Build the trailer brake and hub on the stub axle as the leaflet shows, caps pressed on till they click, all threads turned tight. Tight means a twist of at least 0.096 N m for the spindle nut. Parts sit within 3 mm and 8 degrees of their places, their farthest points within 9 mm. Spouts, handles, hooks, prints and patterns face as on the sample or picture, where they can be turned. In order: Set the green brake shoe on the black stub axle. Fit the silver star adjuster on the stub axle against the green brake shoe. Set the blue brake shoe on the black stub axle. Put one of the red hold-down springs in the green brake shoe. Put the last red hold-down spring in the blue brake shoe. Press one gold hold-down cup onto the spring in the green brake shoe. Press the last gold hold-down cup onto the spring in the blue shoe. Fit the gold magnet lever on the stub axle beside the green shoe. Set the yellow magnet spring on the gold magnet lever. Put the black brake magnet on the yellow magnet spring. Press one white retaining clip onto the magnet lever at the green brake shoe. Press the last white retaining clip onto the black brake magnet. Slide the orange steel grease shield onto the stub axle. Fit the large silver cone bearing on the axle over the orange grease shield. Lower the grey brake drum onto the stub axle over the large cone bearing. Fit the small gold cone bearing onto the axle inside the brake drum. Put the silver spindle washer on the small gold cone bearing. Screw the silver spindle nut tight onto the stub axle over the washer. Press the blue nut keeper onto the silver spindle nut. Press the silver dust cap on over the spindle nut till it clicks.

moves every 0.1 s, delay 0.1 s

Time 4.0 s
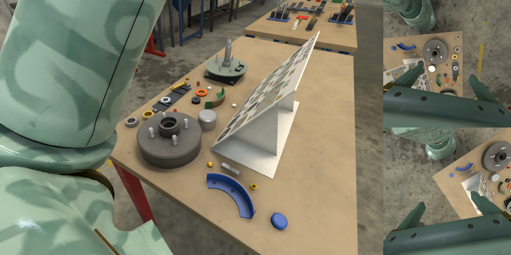C544 R550501276501600500437500577110e562476211 L460506352500600501437499577110e498480298 E551544

hold
R499496499 L499496499e502501503
R498488498e495489498 L498488498e502498507
R497480498e491481497 L497481498500500499500e501492507
R498478498501500499500e494480498 L498478498e499488505
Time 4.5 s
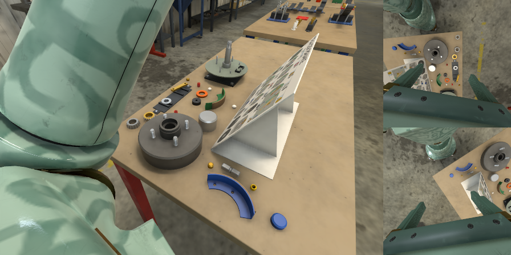C544 R551501276500600500437500577110e562477211 L460505353500600501437500577110e499483300 E551544

R499479498e501484499 L500481500500500500500e500488504
R499483498501501500500e501489499 L502487501e501492503
L503495502e501499503
R500499500 L501500501
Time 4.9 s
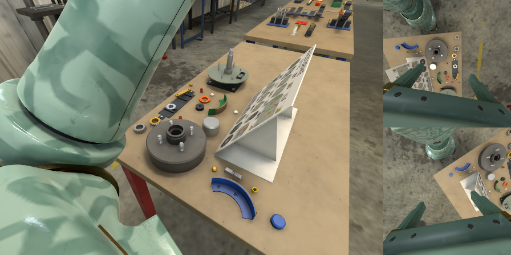C544 R553501278501600502437499578110e564478213 L464506356500600501437499577110e503486305 E551544

L500500500500500500500
hold
hold
hold
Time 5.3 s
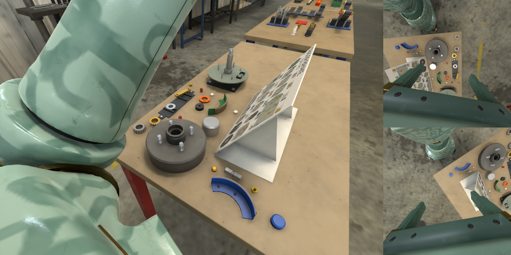C544 R553500278501600502437499578110e564477213 L464506356500600501437499577110e503486305 E551544

B499502499
B497506498
B495510497
B494513495
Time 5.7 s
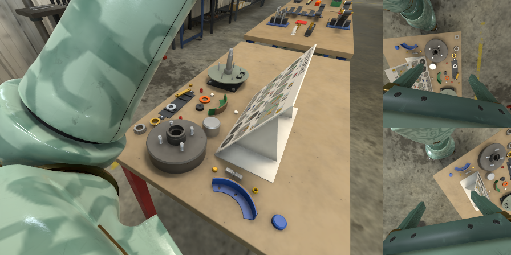C544 R553500278501600502437499578110e563477213 L464506356500600501437499577110e502486305 E551544

B492516494
B491520493
B489524492
B487527490
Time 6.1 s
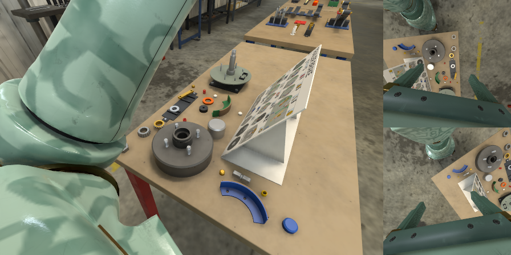C544 R553500278501600502437499578110e563477213 L464506356500600501437499577110e502486305 E551544

B486529489
B485532489
B484535488
B483537487
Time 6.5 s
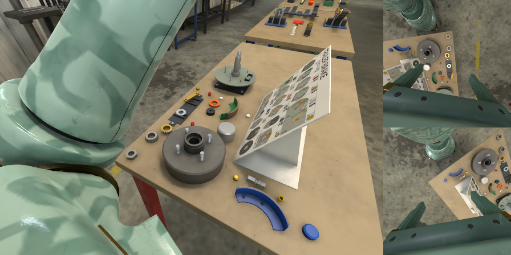C544 R553500278501600502437499578110e563477213 L464506356500600501437499577110e502486305 E551544

B482539486
B481541485
B480543485
B480544485
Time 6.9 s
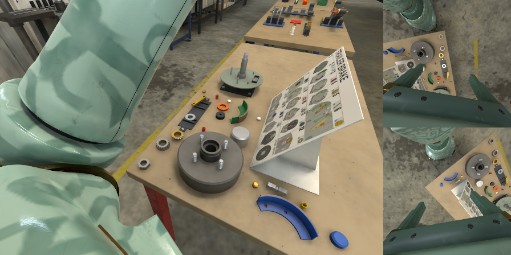C544 R553500278501600502437499578110e563477213 L464506356500600501437499577110e502486305 E551544

B480544484
B479545484
B479546484
B479545484
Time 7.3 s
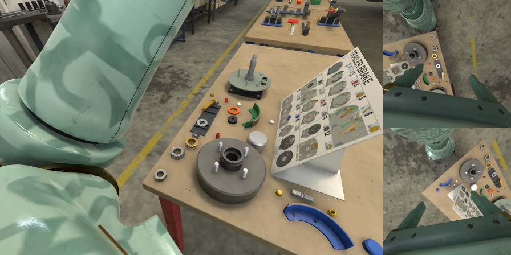C544 R553500278501600502437499578110e564477213 L464506356500600501437499577110e503486305 E551544

B479545484
B480544484
B480543484
B480542485
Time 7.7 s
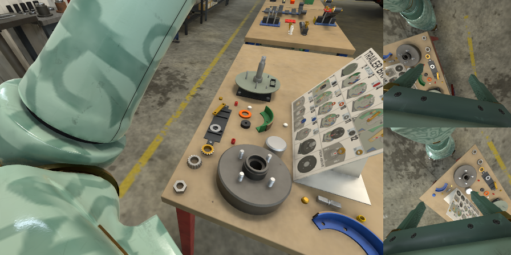C544 R553500278501600502437499578110e566477212 L464506356500600501437500577110e505486304 E551544

B481541486
B482539486
B483536487
B485534488
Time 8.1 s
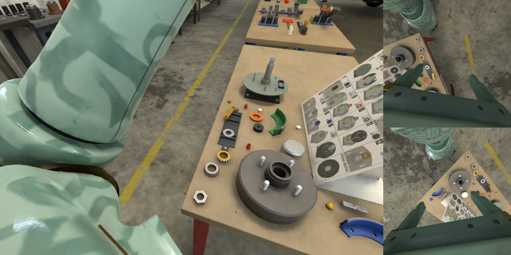C544 R553500278501600502437500578110e564477213 L464506356500600501437500577110e503486305 E551544

B486531489
B486529490
B488526491
B490522492
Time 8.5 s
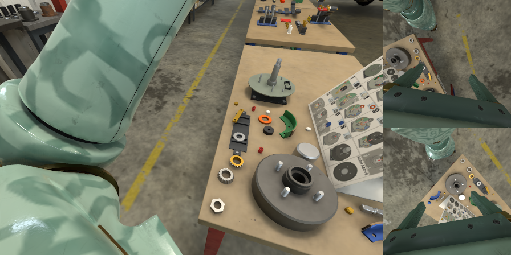C544 R553500278501600502437500578110e564477213 L464506356500600501437500577110e503486305 E551544

B491518493
B493515494
B494512496
B496509497
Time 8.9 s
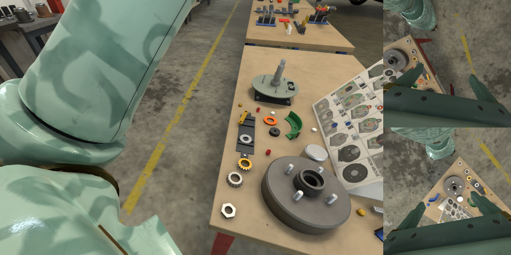C544 R553500278501600502437499578110e564477213 L464506356500600501437500577110e503486305 E551544

B498505499
B499502499
B499504496
B499510491
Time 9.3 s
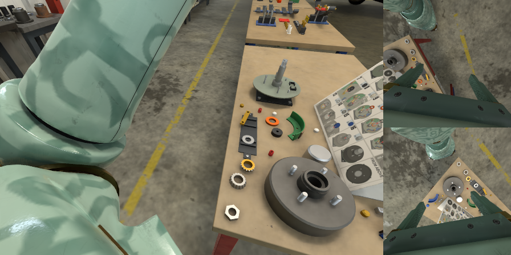C544 R553500278501600502437499578110e563477213 L464506356500600501437499577110e502486305 E551544

B499517487
B498523483
B497527478
B496532474
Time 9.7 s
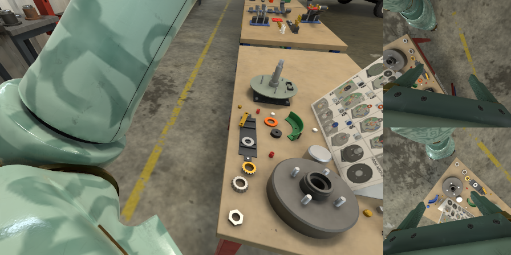C544 R553500278501600502437499578110e564477213 L464506356500600501437499577110e503486305 E551544

B496537471
B496541468
B496544465
B496547462
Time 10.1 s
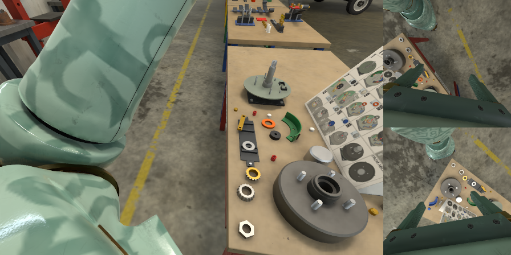C544 R553500278501600502437499578110e564477213 L464506356500600501437499577110e503486305 E551544

B496549461
B496551460
B496552459
B495552458
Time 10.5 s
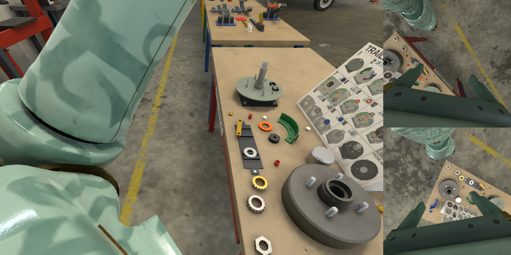C544 R553500278501600502437499578110e564477213 L464506356500600501437499577110e503486305 E551544

B495552459
B496551460
B496549461
B496546463
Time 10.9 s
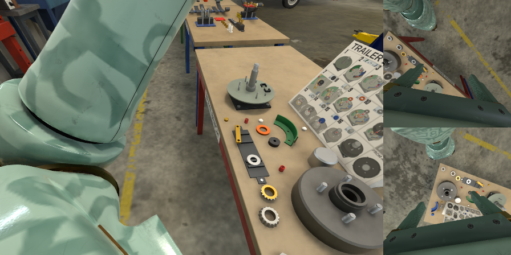C544 R553500278501600502437499578110e566477212 L464506356500600501437499577110e503486303 E551544

B496543465
B496540468
B496536472
B497531476
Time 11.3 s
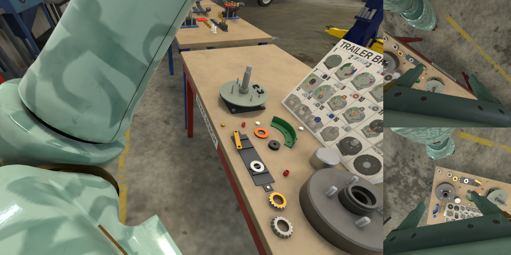C544 R553500278501600502437499578110e564477213 L464506356500600501437500577110e503486305 E551544

B497526479
B498521483
B498515488
B499509493
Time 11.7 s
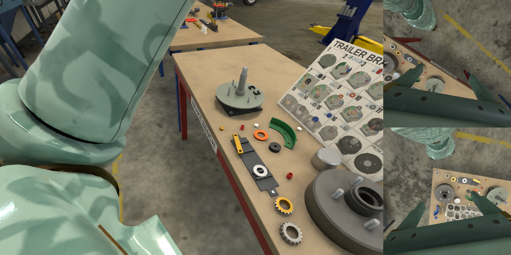C544 R553500278501600502437500578110e564477213 L464506356500600501437500577110e503486305 E551544

hold
hold
hold
hold
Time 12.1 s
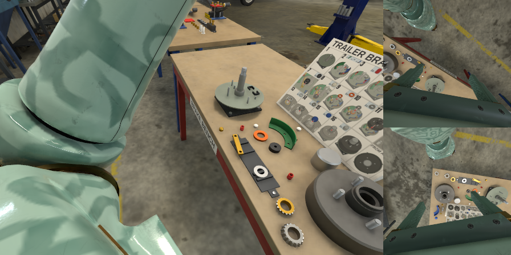C544 R553500278501600502437499578110e563477213 L464506356500600501437499577110e502486305 E551544

hold
hold
hold
hold
B502504499
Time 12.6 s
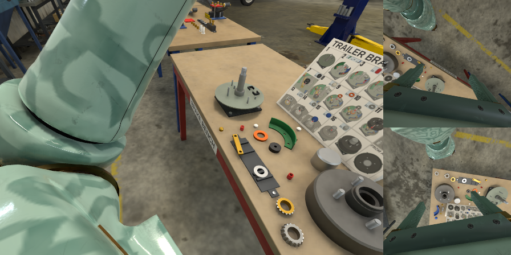C544 R553500278501600502437499578110e564477213 L464506356500600501437499577110e503486305 E551544

B504511497
B507518494
B511525492
B514533490
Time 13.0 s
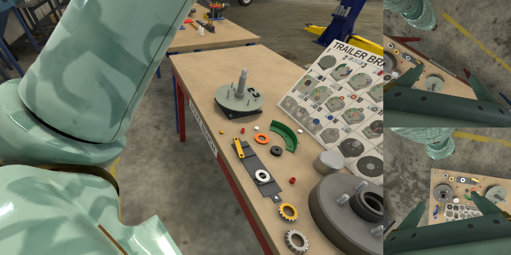C544 R553500278501600502437499578110e564477212 L464506356500600501437499577110e503486304 E551544

B516539487
B519544485
B521549484
B523554483
